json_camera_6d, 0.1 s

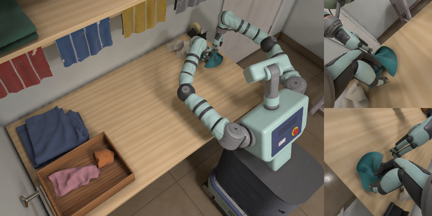R 349 -376 1676, 26 28 92, -67 74 -4, 24, tips 13 22 103, 18 57 104, 4 60 105. L 262 -292 1621, -2 56 83, -67 61 -43, 30, tips 13 -18 105, 18 -61 105, 4 -60 105. Base. Camera 2052, 2 -56 -83
{"right": {"position": [0.349, -0.376, 1.676], "rotation": [0.699, 0.606, -0.381, -0.666, 0.745, -0.039], "gripper": 0.024, "thumb": [0.013, 0.022, 0.103], "index": [0.018, 0.057, 0.104], "middle": [0.004, 0.060, 0.105]}, "left": {"position": [0.262, -0.292, 1.621], "rotation": [0.746, 0.560, -0.362, -0.666, 0.613, -0.425], "gripper": 0.030, "thumb": [0.013, -0.018, 0.105], "index": [0.018, -0.061, 0.105], "middle": [0.004, -0.060, 0.105]}, "base": [0.000, 0.000, 0.000]}

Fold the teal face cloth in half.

{"right": {"position": [0.350, -0.370, 1.681], "rotation": [0.724, 0.579, -0.374, -0.614, 0.789, 0.033], "gripper": 0.031, "thumb": [0.013, 0.017, 0.104], "index": [0.018, 0.061, 0.105], "middle": [0.004, 0.061, 0.105]}, "left": {"position": [0.267, -0.294, 1.627], "rotation": [0.704, 0.595, -0.388, -0.710, 0.577, -0.403], "gripper": 0.030, "thumb": [0.013, -0.018, 0.105], "index": [0.018, -0.061, 0.106], "middle": [0.004, -0.061, 0.105]}, "base": [0.000, 0.000, 0.000]}
